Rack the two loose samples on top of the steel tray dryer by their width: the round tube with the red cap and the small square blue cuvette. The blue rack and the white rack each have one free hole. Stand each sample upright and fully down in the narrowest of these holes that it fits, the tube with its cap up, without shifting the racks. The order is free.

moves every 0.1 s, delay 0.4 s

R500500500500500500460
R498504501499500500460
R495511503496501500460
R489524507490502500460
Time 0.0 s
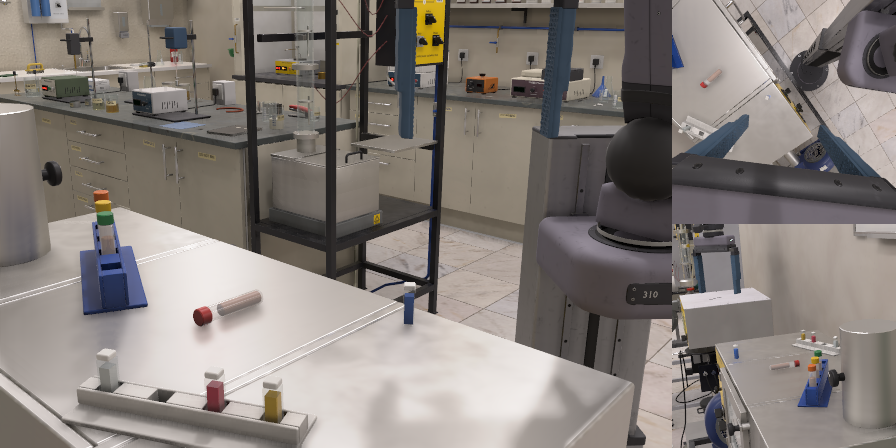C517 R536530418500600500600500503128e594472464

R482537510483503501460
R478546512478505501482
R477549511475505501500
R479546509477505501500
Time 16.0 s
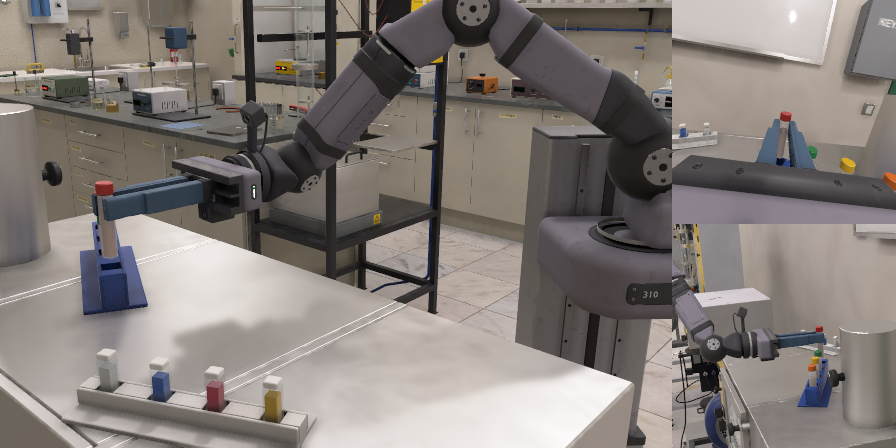C517 R436554435427502431431502573016e543500478

R500505500
R500505501
R500505500
R500505500
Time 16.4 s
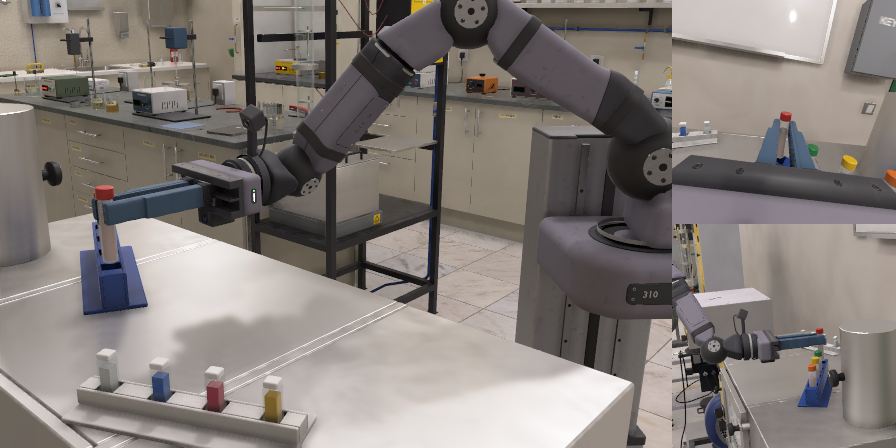C517 R436556435427502431431502573016e542502478

R500505500
R500505500
R500505500
R500505500
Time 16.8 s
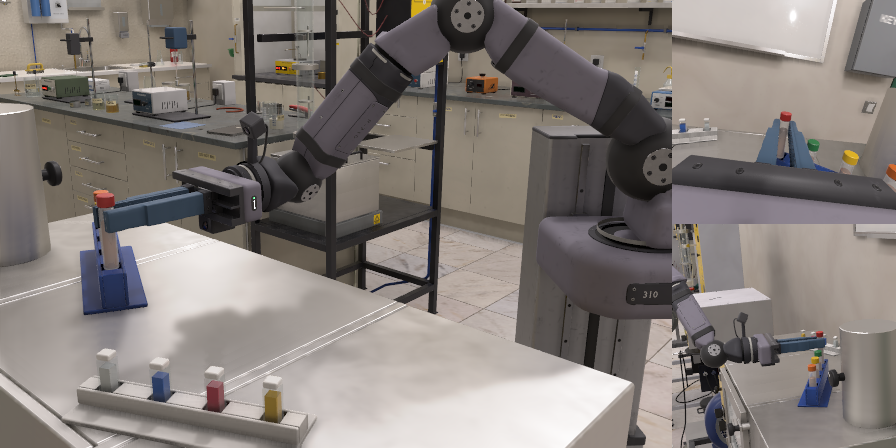C517 R436558435427502431431502573016e541503478

R500505500
R500506500
R500506500
R500506500
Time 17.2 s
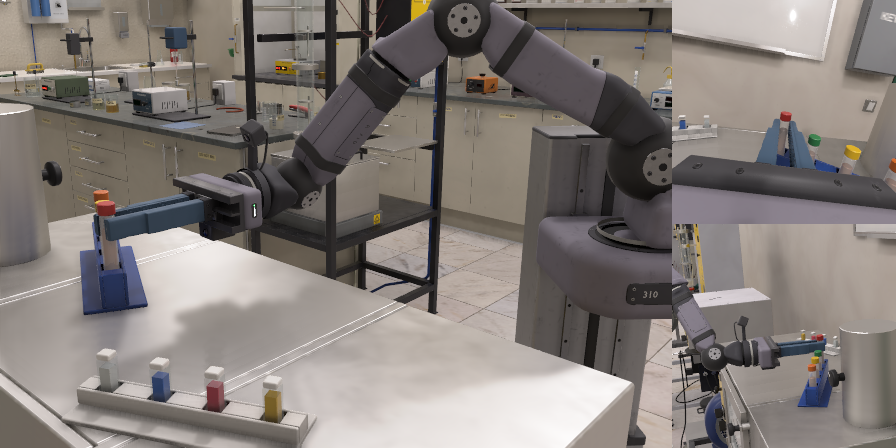C517 R436560435427502431431502573016e540504478

R500505500
R500505500
R500505500
R500506500
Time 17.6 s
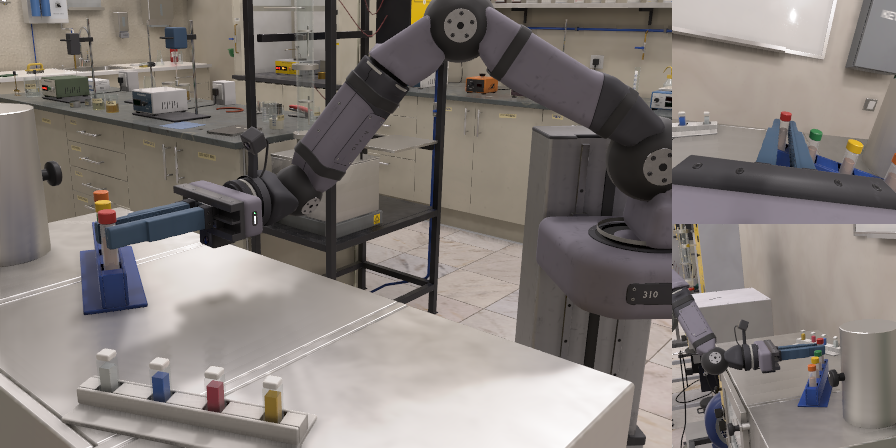C517 R436563435427502431431502573016e539506478

R500506500
R500505500
R500503500
R500503500
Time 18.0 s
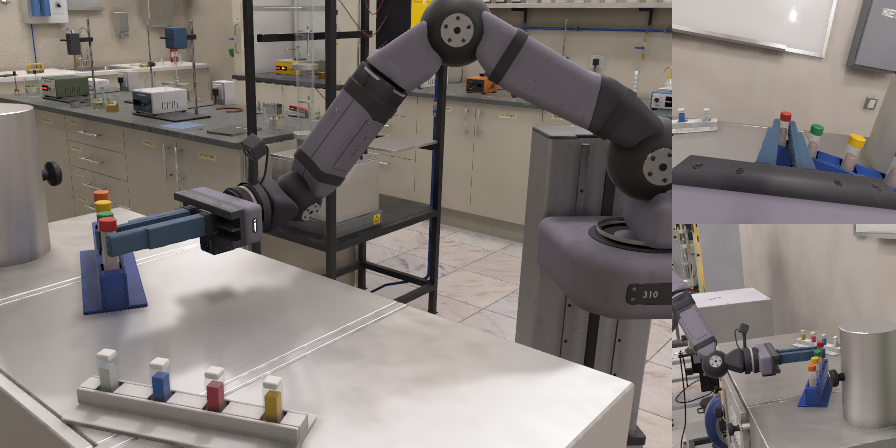C517 R436565435427502431431502573016e538507478

hold
R500500500
hold
hold
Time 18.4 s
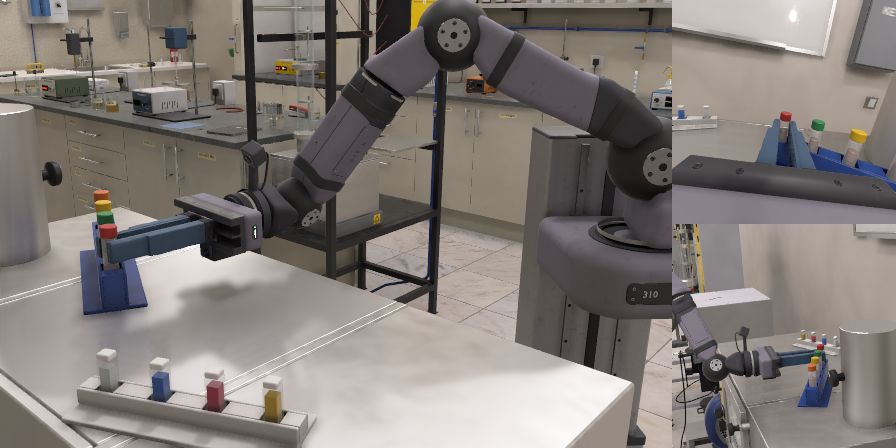C517 R436566435428501431431502573016e538508478

R500500500
hold
hold
R500500500500500500514
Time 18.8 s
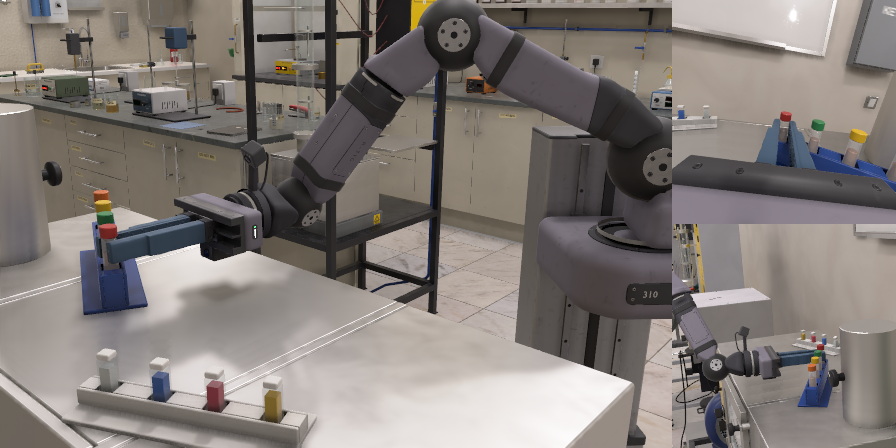C517 R436566435427502431431502573016e538508478

hold
hold
R500500500
hold
hold
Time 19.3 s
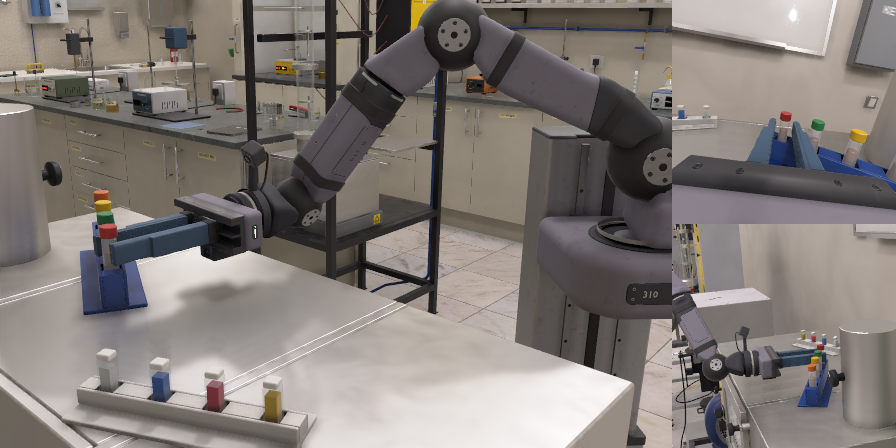C517 R436566435427502431431502573030e538508478

R502496502
R506491506
R512482512
R518475516500500500530
